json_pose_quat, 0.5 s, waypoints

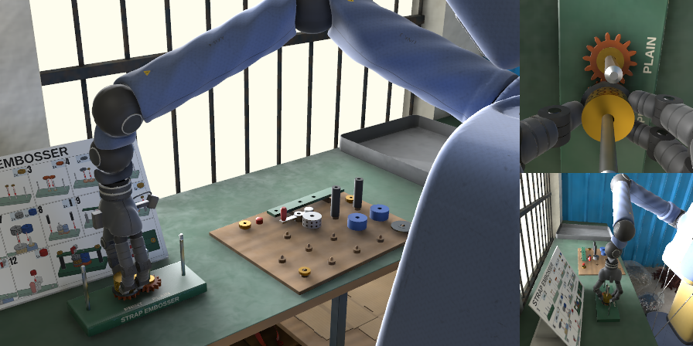R 706 246 890, 0 0 -100, -100 9 0, 37, tips 0 -31 177, 15 29 178, -15 29 178. Camera -291 751 1581, 70 -60 -40, -65 -76 0
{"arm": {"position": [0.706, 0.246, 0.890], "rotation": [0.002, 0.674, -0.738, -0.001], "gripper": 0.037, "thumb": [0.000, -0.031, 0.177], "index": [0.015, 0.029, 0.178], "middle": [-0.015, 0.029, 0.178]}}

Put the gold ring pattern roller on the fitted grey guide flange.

{"arm": {"position": [0.706, 0.246, 0.921], "rotation": [0.002, 0.675, -0.738, -0.002], "gripper": 0.044, "thumb": [0.000, -0.035, 0.176], "index": [0.015, 0.033, 0.178], "middle": [-0.015, 0.033, 0.178]}}
